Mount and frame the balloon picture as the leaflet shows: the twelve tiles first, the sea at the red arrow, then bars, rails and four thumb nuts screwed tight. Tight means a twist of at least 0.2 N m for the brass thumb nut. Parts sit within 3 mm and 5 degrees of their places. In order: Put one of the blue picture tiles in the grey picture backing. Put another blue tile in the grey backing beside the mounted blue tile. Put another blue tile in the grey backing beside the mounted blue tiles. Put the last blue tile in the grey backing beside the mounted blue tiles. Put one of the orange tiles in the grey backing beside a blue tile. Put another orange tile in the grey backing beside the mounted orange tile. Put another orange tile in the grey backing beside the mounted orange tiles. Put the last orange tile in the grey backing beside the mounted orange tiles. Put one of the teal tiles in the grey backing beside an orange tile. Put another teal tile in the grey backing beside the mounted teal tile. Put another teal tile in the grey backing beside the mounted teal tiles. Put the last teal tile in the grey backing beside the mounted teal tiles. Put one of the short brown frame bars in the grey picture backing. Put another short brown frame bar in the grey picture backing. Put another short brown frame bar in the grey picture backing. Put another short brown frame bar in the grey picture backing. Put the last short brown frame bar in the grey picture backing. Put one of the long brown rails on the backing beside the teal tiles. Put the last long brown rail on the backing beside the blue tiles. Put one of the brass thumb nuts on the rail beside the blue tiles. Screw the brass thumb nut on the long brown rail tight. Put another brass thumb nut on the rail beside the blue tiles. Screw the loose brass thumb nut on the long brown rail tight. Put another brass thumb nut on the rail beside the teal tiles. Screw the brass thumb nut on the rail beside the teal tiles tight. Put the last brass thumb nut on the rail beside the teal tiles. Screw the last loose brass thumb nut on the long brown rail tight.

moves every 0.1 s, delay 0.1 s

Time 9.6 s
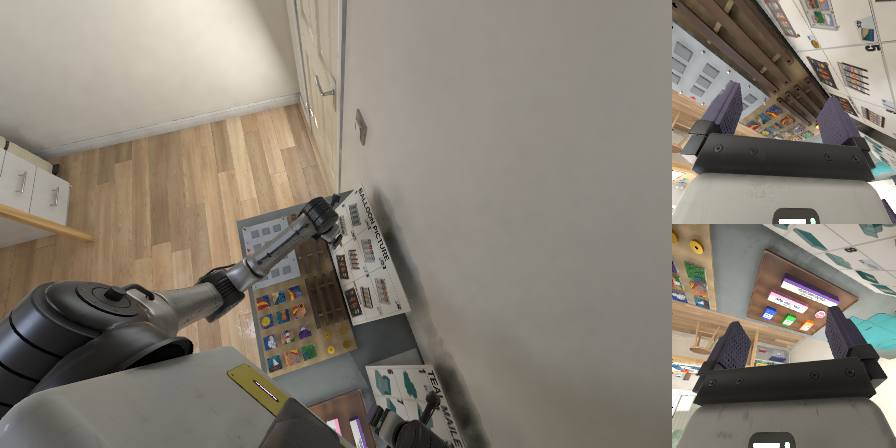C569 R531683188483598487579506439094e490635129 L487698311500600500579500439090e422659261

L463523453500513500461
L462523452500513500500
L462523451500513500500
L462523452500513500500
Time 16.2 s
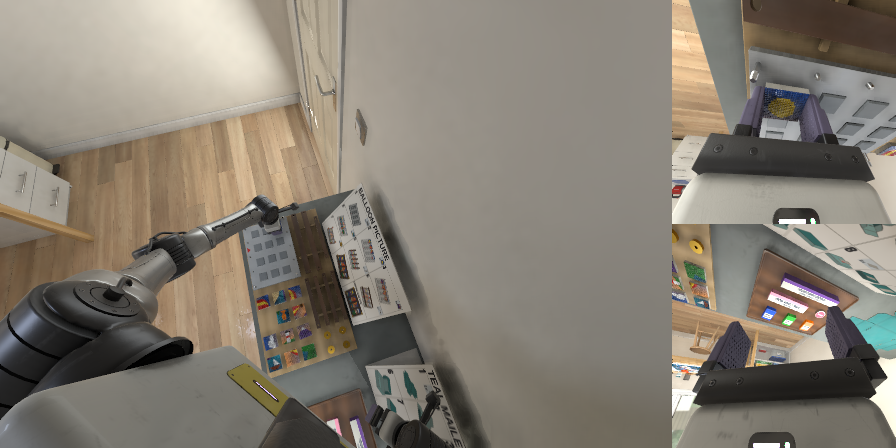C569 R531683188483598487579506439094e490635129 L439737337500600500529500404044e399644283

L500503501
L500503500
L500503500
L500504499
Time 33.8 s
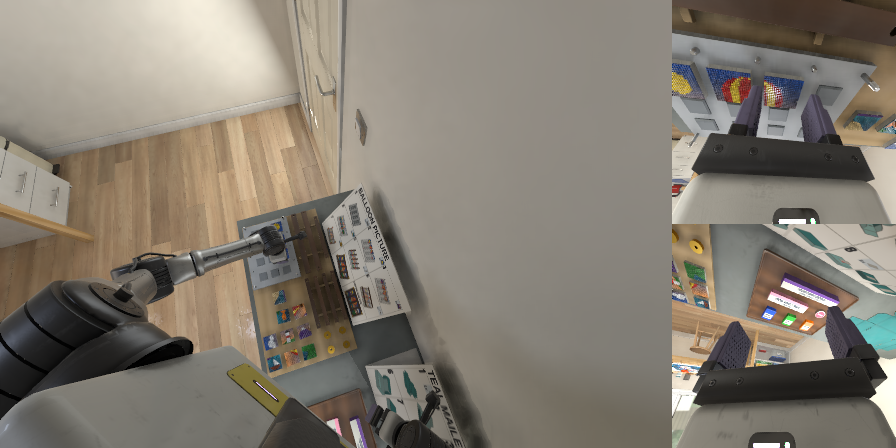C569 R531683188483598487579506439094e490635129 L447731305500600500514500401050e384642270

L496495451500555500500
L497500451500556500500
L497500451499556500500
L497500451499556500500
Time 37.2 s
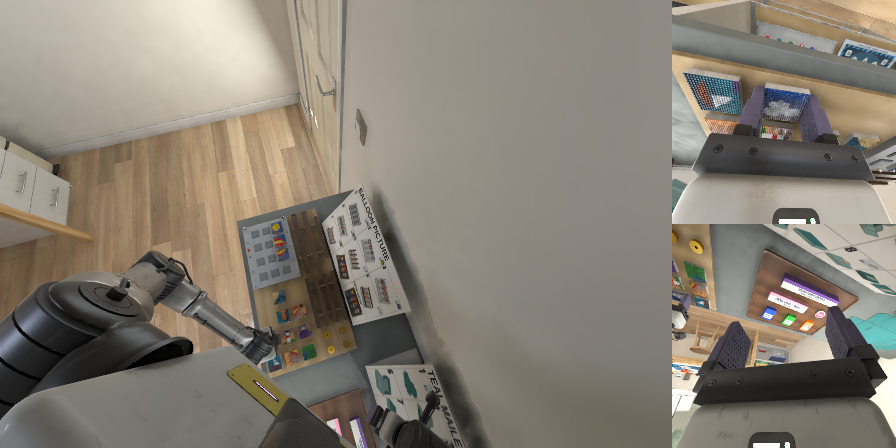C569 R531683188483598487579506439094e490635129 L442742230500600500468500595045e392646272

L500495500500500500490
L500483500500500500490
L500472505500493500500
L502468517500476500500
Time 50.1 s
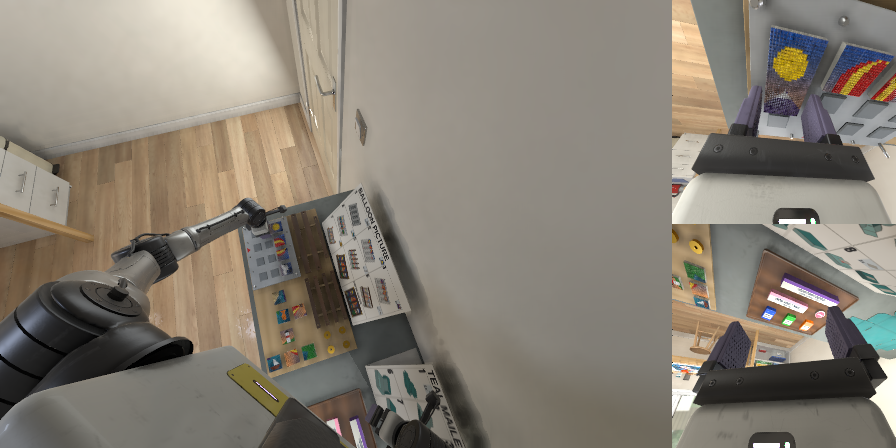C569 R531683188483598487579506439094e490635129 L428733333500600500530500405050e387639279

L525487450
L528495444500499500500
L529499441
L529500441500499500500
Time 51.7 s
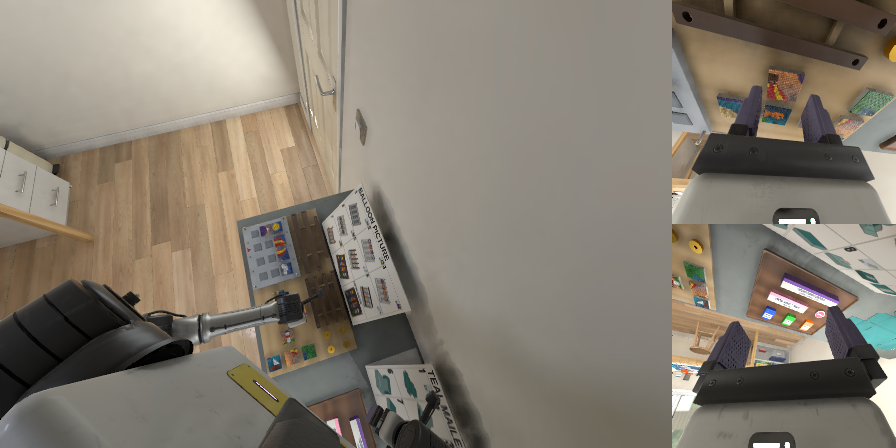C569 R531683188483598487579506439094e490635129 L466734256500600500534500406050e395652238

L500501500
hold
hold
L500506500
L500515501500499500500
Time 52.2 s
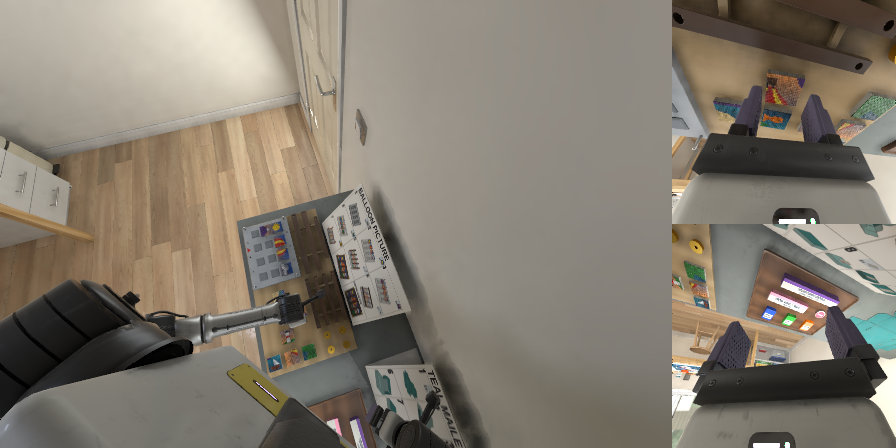C569 R531683188483598487579506439094e490635129 L466734256500600500534500406050e395652238

L500519500
L500516501
L499510500
hold
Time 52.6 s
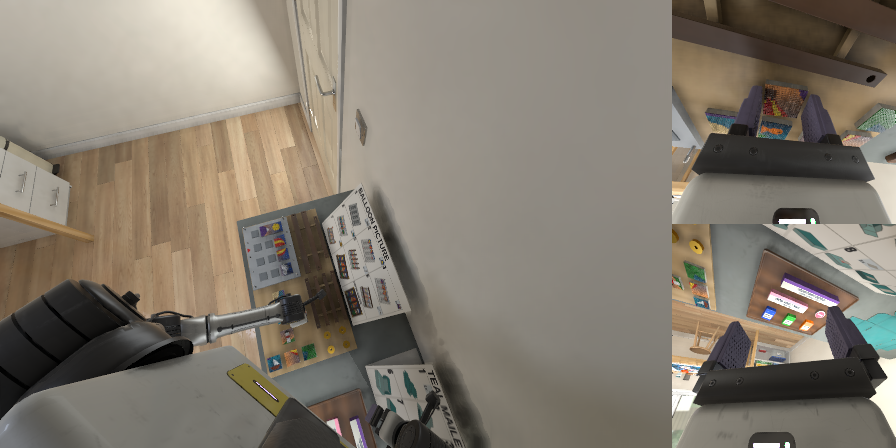C569 R531683188483598487579506439094e490635129 L466741256500600500535500406050e398654238

hold
hold
L500500500500500500460
L500500500500500500460
L500500500500500500460
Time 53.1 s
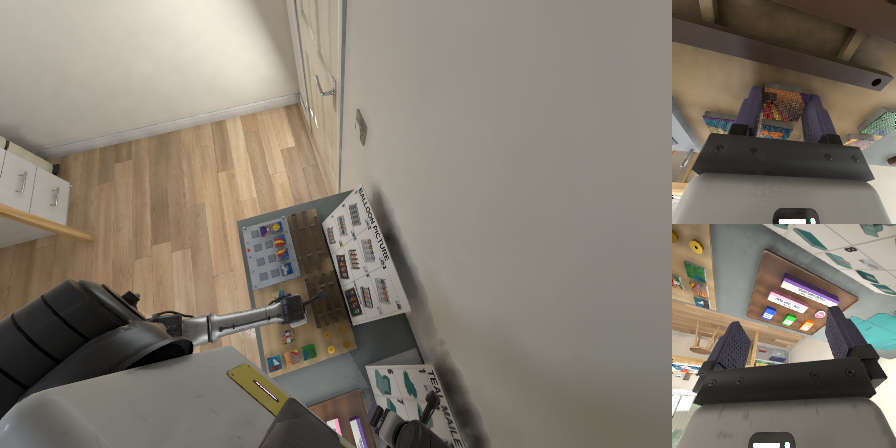C569 R531683188483598487579506439094e490635129 L466742256500600500535500406050e398654238

L501500500500500500460
L500499500500500500490
L500489500500500500490
L499477501500498500490
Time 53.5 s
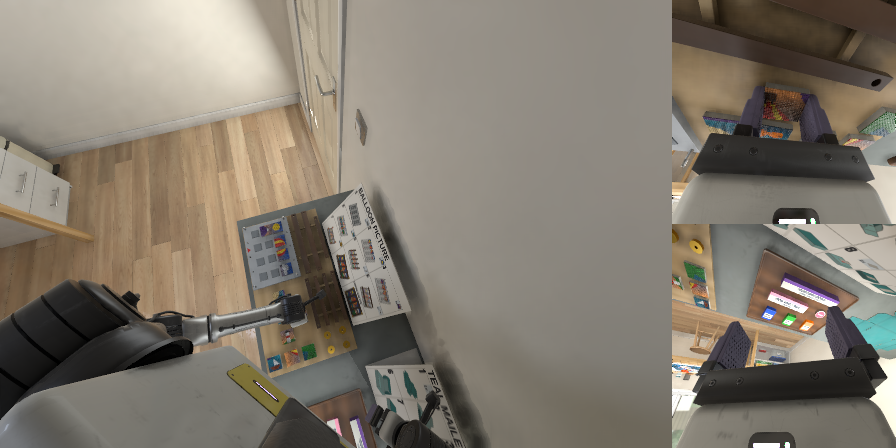C569 R531683188483598487579506439094e490635129 L466741256500600500535500406044e397653238

L494470511500485500500
L488469524500467500500
L482478535500453500500
L479491539500446500500
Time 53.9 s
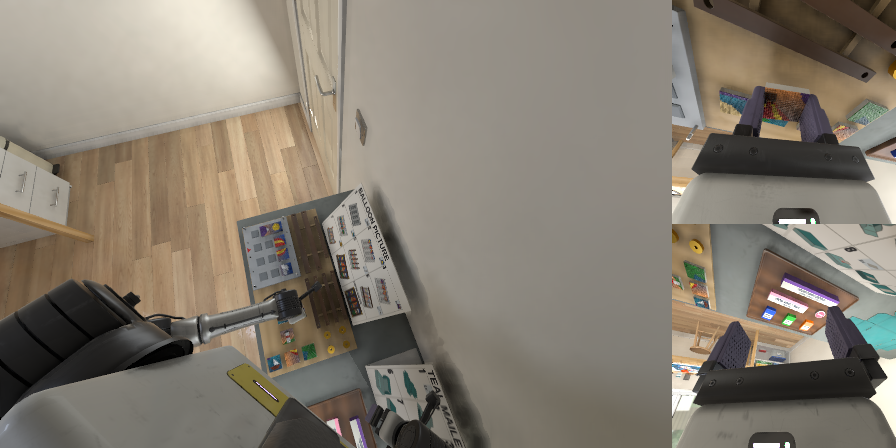C569 R531683188483598487579506439094e490635129 L463729262500600500561500421044e393651233

L478499541500444500500
L477500541500443500500
L477500541500443501500
L478500541500443501500
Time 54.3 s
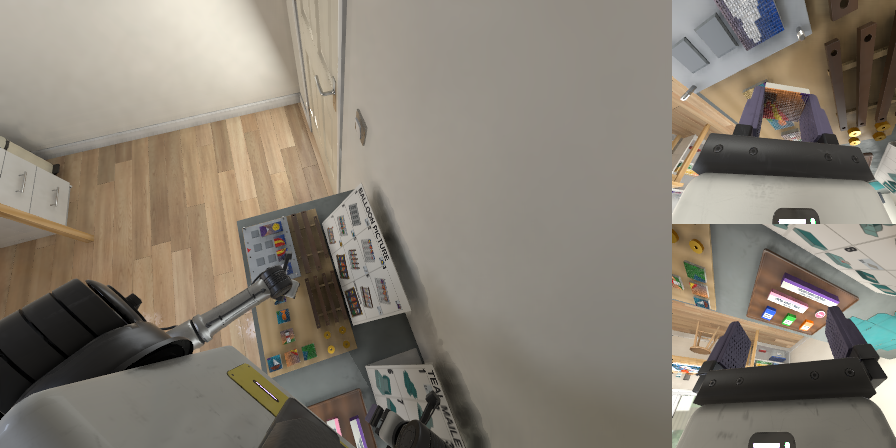C569 R531683188483598487579506439094e490635129 L454728279501600500599499488044e400653225

L479500541500443501500
L479500541501443500500
L478501541501443500500
L478500541500443501500
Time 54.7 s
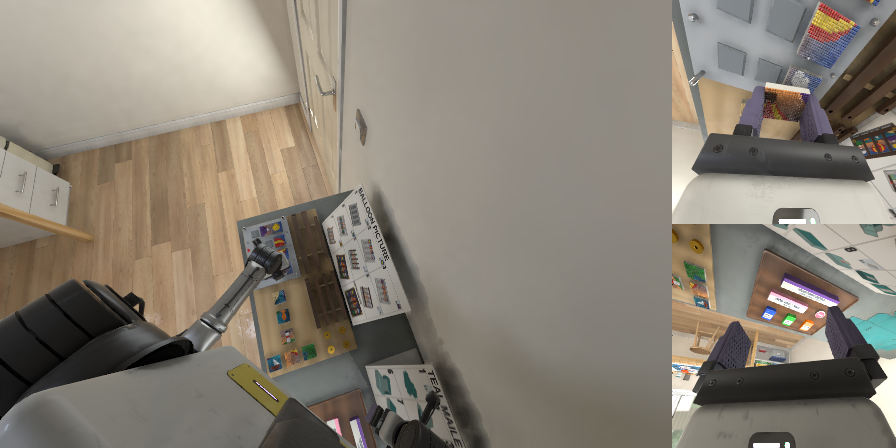C569 R531683188483598487579506439094e490635129 L445728295501600500577500564044e415657225

L479500542500443501500
L479500541500443501500
L481504537500448501500
L483507533500454500500e524503532
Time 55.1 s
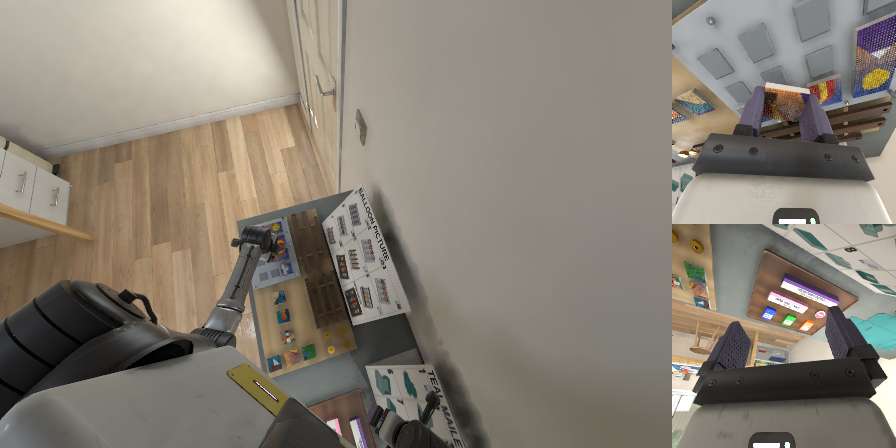C569 R531683188483598487579506439094e490635129 L436729312500600500507500600044e431661235

L489513523501470500500
L495517511501486501500
L499514502500496501500
hold
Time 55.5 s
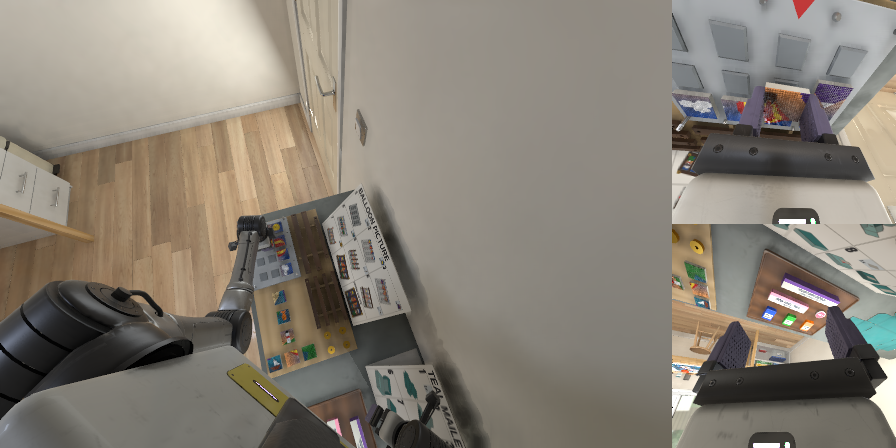C569 R531683188483598487579506439094e490635129 L432734319500600500471500596044e435661243

L500500502
hold
L501500500
hold
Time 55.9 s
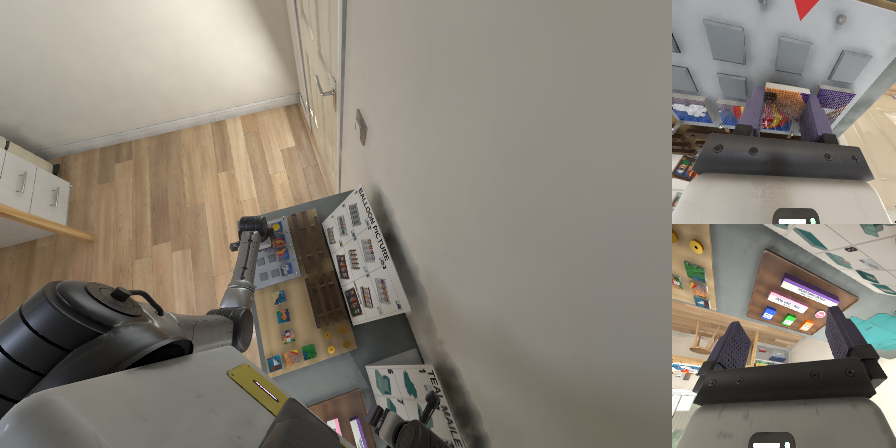C569 R531683188483598487579506439094e490635129 L432735320500600500471500596044e435661243

L500501500
L500502500
L500503500
L500504500
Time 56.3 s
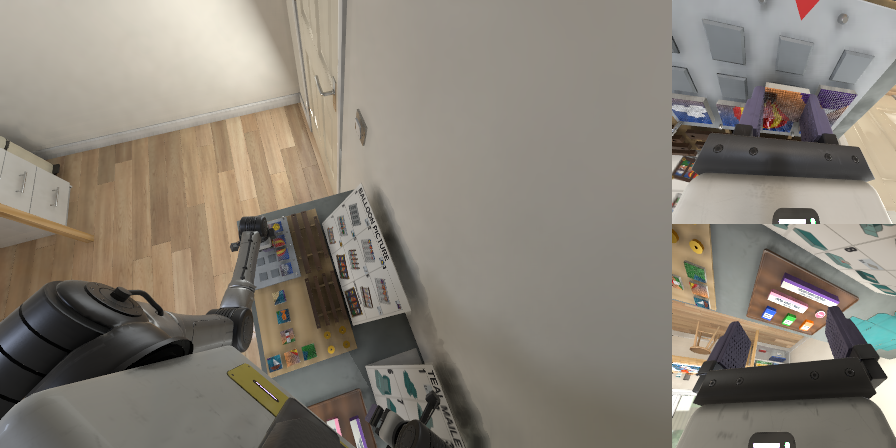C569 R531683188483598487579506439094e490635129 L432736320500600500471500596044e435661243

L500505500
L500504500
L500504500
L500504500
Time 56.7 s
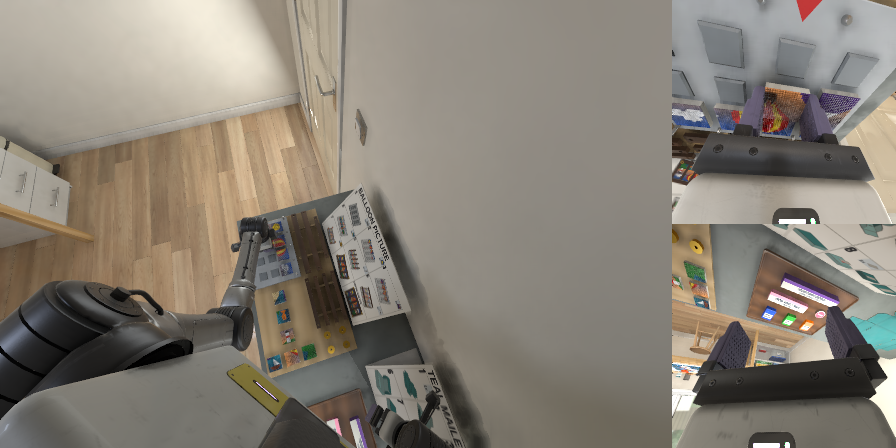C569 R531683188483598487579506439094e490635129 L432738320500600500471500596044e435661244

L500504500
L500503500
L500503500
hold
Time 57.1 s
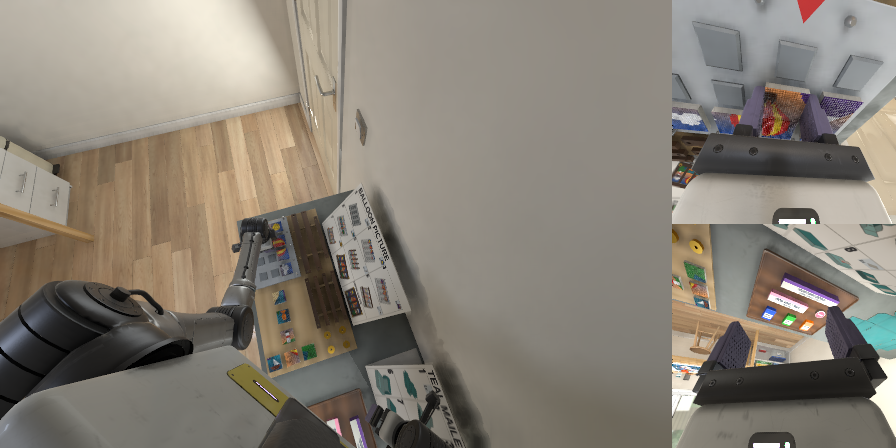C569 R531683188483598487579506439094e490635129 L432739320500600500471500596044e435661245

hold
L500500500
hold
hold
hold
L500500500500500500514
L500500500500500500506
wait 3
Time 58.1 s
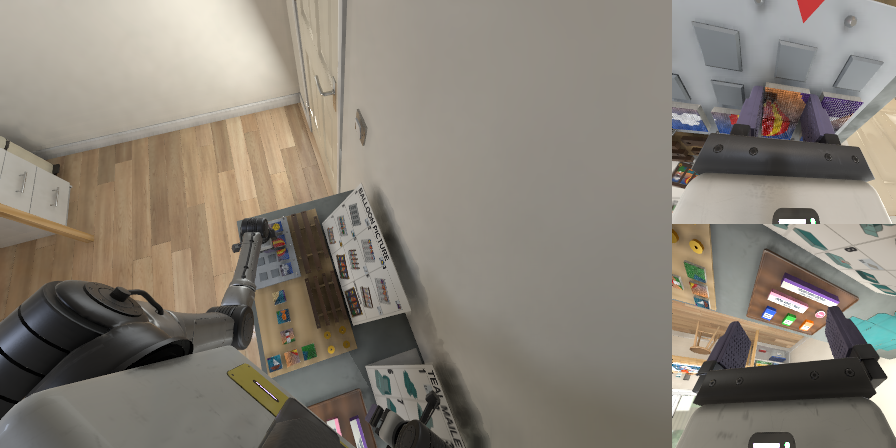C569 R531683188483598487579506439094e490635129 L432739320500600500471500596050e435661245

hold
L500497500
L500487499500501500500
L502477493500506500500
L508475474500522500500
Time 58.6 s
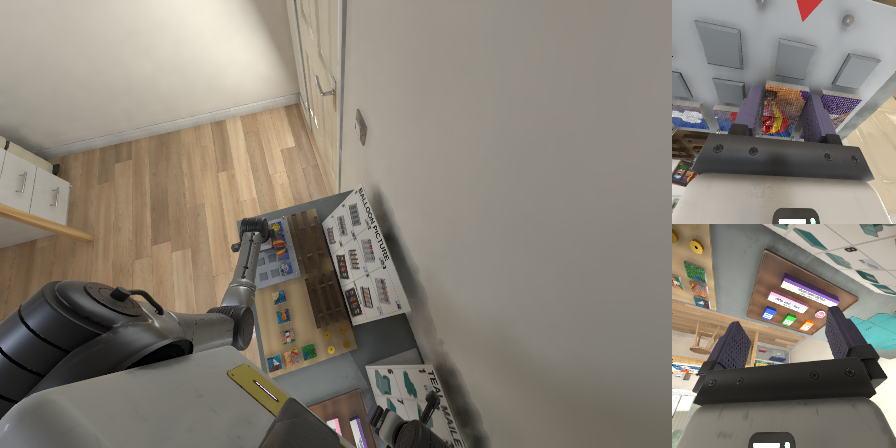C569 R531683188483598487579506439094e490635129 L432735320500600500472500596050e435661242

L514481454500539500500
L517490439500551500500e466491445
L518497436500555500500e459486448
L519500435499557500500e456483455
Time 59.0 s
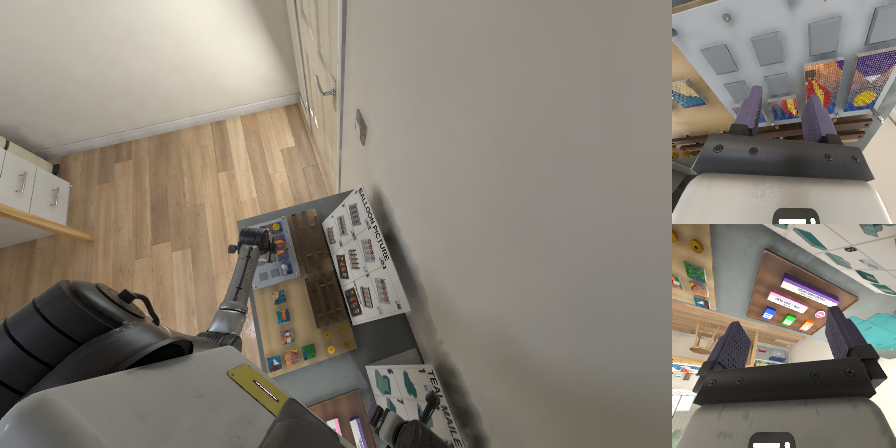C569 R531683188483598487579506439094e490635129 L438728301499600501528500596050e423658221

L520501434499557499500
L519501434499557499500
L518501434499557499500
L519500434500558499500
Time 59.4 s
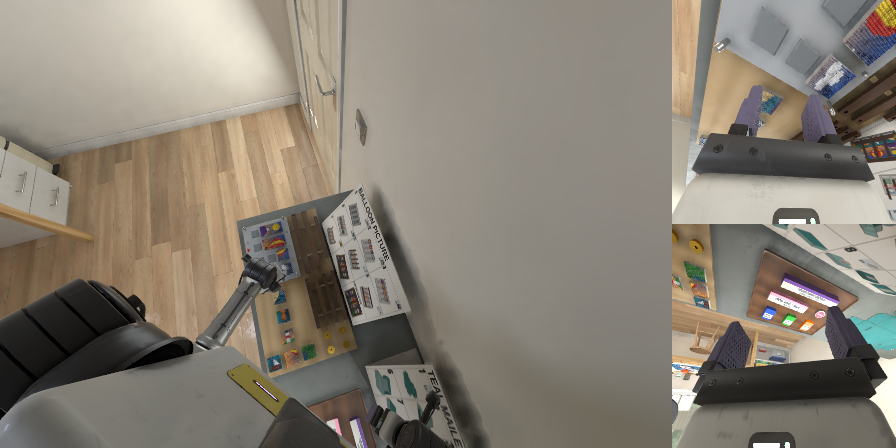C569 R531683188483598487579506439094e490635129 L445728274499600500588500547050e406650208

L520500434500558499500e461482496
L519501434499557500500e466485503
L519501435499557500500e474490507
L519500435499556500500e481494509
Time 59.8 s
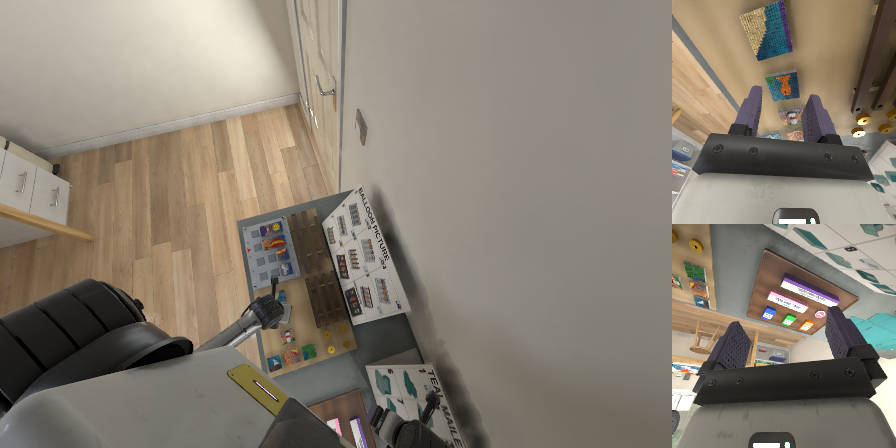C569 R531683188483598487579506439094e490635129 L453728248500600500595501469050e393643208

L518501435499555500500
L516504442500550500500
L513508453500541499500
L509513472499525499500
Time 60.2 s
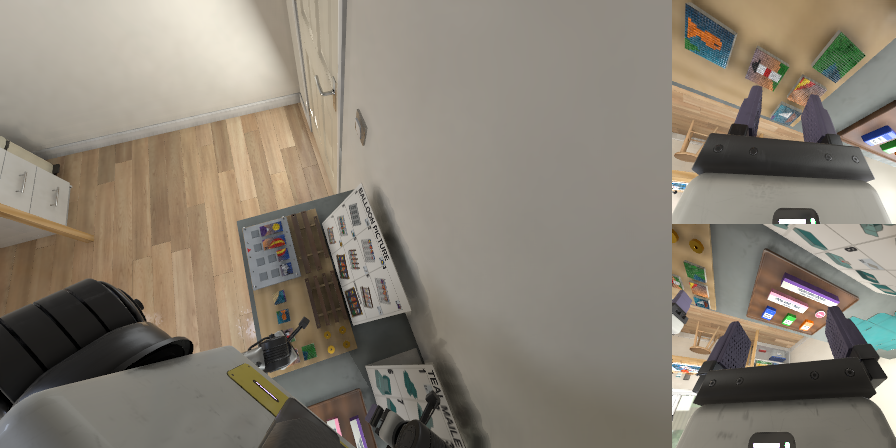C569 R531683188483598487579506439094e490635129 L460729223500600501548501413050e390644212

L503515488499511500500
L501511498
hold
L500501499500500500500
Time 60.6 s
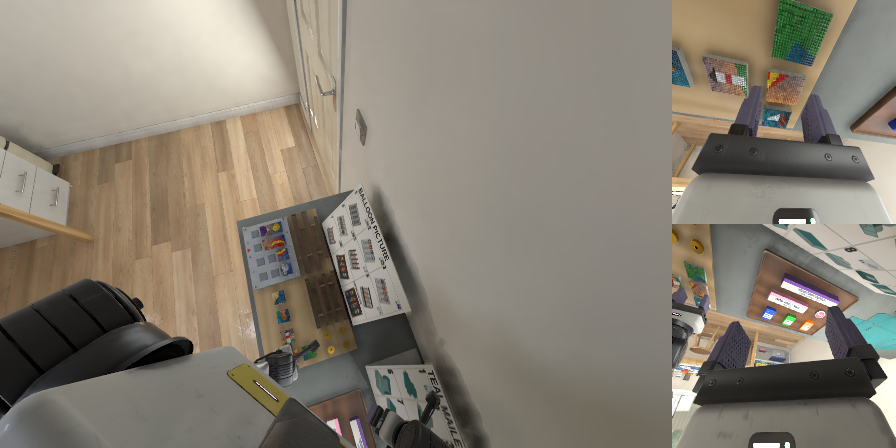C569 R531683188483598487579506439094e490635129 L462734218500600500534500406050e392646213

L500500500
hold
L500501500
L500509501
L500516501
